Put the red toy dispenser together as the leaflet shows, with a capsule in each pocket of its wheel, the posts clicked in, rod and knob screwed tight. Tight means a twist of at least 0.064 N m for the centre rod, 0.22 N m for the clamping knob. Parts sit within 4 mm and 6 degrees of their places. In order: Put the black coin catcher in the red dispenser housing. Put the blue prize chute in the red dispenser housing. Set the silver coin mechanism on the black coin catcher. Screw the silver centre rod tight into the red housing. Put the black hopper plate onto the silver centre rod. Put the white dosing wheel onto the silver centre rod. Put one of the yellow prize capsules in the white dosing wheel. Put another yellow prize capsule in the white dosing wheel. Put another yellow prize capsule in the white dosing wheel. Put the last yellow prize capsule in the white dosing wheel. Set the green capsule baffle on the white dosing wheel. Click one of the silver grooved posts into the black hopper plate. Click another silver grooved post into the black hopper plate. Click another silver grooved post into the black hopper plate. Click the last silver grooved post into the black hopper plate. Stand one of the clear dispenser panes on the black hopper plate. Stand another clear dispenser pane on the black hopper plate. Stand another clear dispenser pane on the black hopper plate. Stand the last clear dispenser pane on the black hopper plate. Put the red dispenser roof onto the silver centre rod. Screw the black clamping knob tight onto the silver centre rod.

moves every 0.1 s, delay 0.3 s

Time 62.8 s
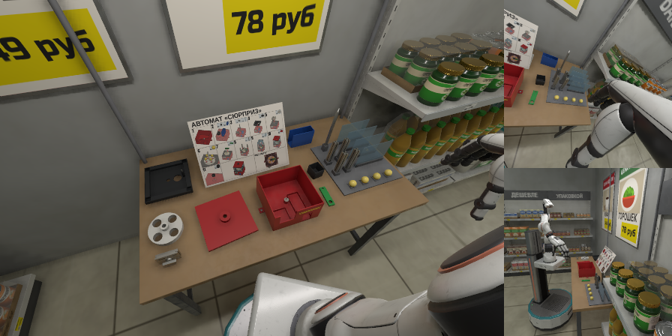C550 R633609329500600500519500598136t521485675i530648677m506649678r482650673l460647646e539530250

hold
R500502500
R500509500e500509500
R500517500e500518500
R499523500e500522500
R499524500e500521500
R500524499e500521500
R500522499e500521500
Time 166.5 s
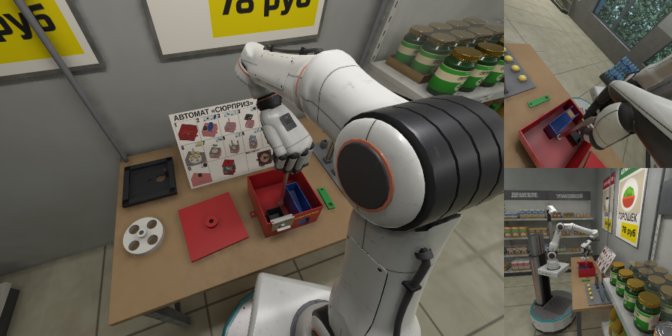C550 R527622355499600500579501438004t522548676i524585678m509562597r487557587l470557578e535534277

R502498499501443499500
R501498499501455499500t500504500i500496500
Rt499499500i500494500
R500499500501509500500i500494500
R500500500501534500500t500504499i500498499
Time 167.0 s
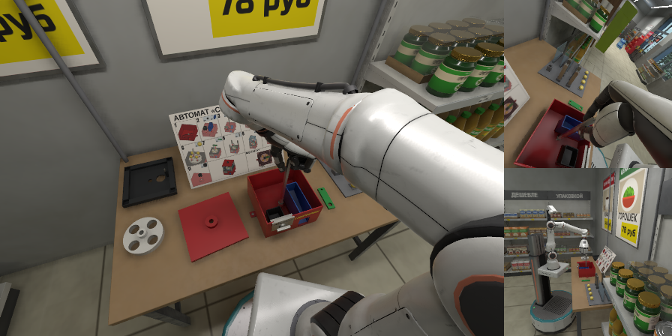C550 R527622355500600500594500534002t522549677i523583679m509562605r486557594l470555585e545530252

R500500500500549500500t501509498i501495497m500500498r500500498l500501498
R499501500499555500500t501512497i501491496m500499495r500500496l501500496
R500501500499555500500i502489497r500500496l501501496
R500500500499554501500m500500495r500500496l501501496
R500500500499555501500m500500495r500500496l501501496
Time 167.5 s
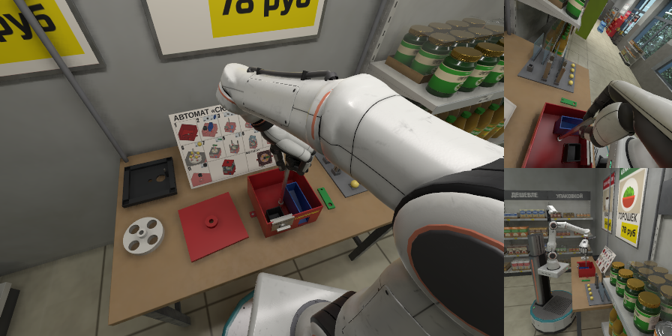C550 R527622355500600502596500474000t521550677i523581678m509562603r486557592l470556583e537531268

R500501501499556501500i502490496m500500496r500501496
R500501501499554501500t502510497i501490496m500500496r500501496l500501497
R501500500500554502500m500500496r500501496l500501497
R501500500500544502500t501508498m500500496r500501496l500501497
R501499500500522502500m500501496r500501497l500501497
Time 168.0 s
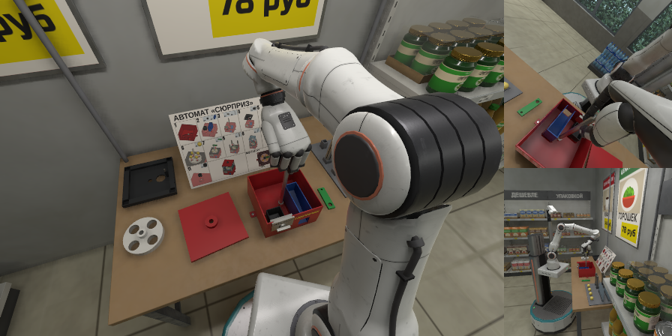C550 R527622355502600501526501404000t521552676i523582678m509561596r486557585l470557577e536537287

hold
Rm500501497r499502498l500501498
hold
R500500500500501500500t500505499i501494499m500501500r500501500l500501500
R500500500500504500500t500501500i500499500m500500501r501499501l500499501
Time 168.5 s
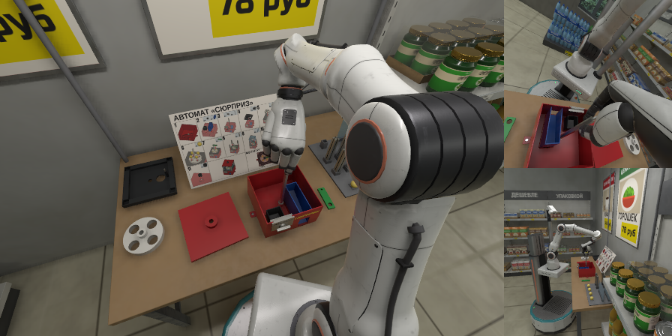C550 R527622355500600500486500401000t522552677i522582678m509563590r486559581l469559573e540537288

R500500500501495501500t500499500i500501500
R500500499501472501500t500498500m500499501
R500500498501453500500t500497500i500501500
R500500498500446499500t500497500i500502500
R501499498500443498500t500497500i499503499
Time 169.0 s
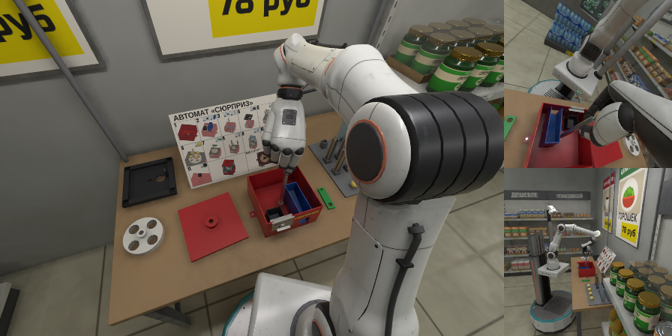C550 R527622355499600501502501400002t522550677i522584679m510563590r487559581l469558573e538537288

R501499499500442498500
R502498498500443499500
R502498499501443499500m500500503r500499503l501500502
R502498499501442499500t500505500i500497501m499499515r499498513l502497512
R502498499501442499500t500506500r499499512l501497511
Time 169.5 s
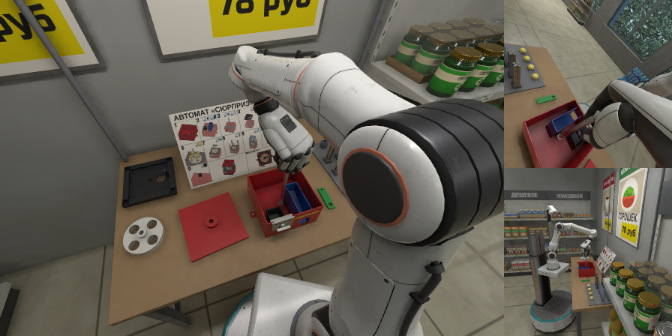C550 R527623355499600500588501453007t521547677i522587678m510562591r487559581l469558573e536533273

R501498499501450499500t500506500i501494500
Rt500501500i501493500m500501502
R501499499501503500500i501495499
R501500500501530500500t500506498m500500499r500500499
R500500499500547500500t501511497i501493497m500500496r500500496l501501497
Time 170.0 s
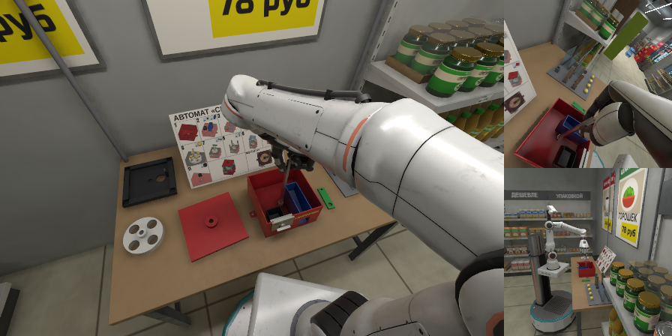C550 R527622355500600500593500537001t522550677i523583679m509562606r486557594l469555585e545530251

R499500500500554500500t501514496i501490496m500499495l501501496
R500500500499554500500t501512496m500500495r500500496
R500500501499555501500m500500495r500500496l501501496
R500500501499554501500m500500496r500500496
R500499500499554501500t501510497m500500496r500501496l501501497
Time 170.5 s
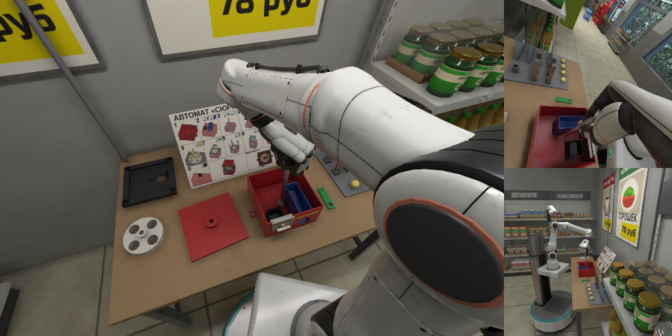C550 R527622355500600502591501458000t522552677i522582678m509562601r486557590l470556581e536532271

R500499500499555501500m500500496r500501496l500501497
R501499501499555502500
R501499501500549502500t500506498i501493498
R501499500500530502500t499501500i500498500m500500501r500500501l501499501
R501499499501507502500t500499500i500501500m500500502r500500502l501499502
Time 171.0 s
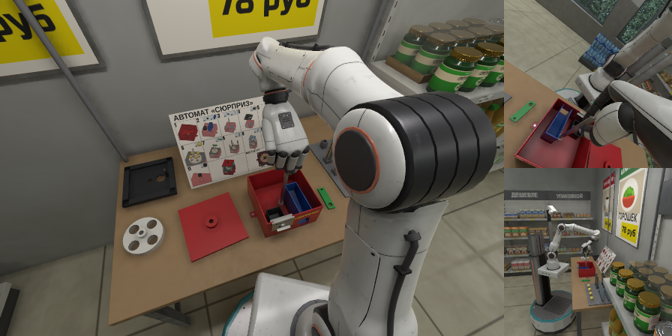C550 R527623355501600501510501400000t523553676i522582678m509562594r486558583l470558576e537537288

R501499499501478501500t500499500i500501500
R500499498501456500500t500498500i500502500
R500500498500447500500t500497500i500502500
R501499498500443499500t500497500i500503500
R501499499500442499500
